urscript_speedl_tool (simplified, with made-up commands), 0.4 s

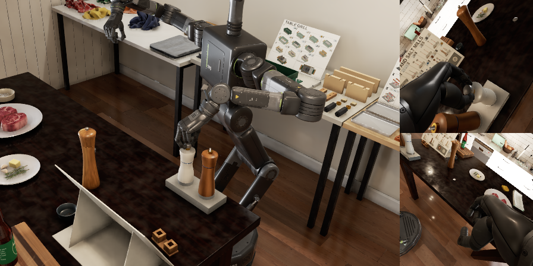R -333 754 2019, 23 97 -11, -41 0 -91, 15, tips 17 26 107, 18 68 107, 6 44 74, -10 40 66, -21 39 60. L 13 856 1327, 1 100 0, 94 -1 35, 17, tips 16 -30 124, 24 -62 125, 5 -63 125, -10 -40 59, -21 -40 53. Base. Camera 1056, 3 52 85, 100 -7 0

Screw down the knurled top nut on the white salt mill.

right: speedl(in_tool([0.001, -0.001, 0.000, 0.00, 0.00, 0.00]), a=5)
right: rq_move(214)
right: set_thumb([0.000, 0.000, 0.000])
right: set_index([0.000, 0.000, 0.000])
right: set_middle([0.000, 0.000, 0.000])
right: set_ring([0.000, 0.000, 0.000])
right: set_little([0.000, 0.000, 0.000])
left: speedl(in_tool([0.000, 0.002, 0.001, 0.00, 0.00, 1.57]), a=5)
left: rq_move(249)
left: set_thumb([-0.001, -0.002, -0.002])
left: set_index([-0.002, 0.003, -0.001])
left: set_middle([0.000, 0.000, 0.000])
left: set_ring([-0.002, -0.004, -0.003])
left: set_little([-0.001, -0.002, -0.003])
set_base([0.000, 0.000, 0.000])
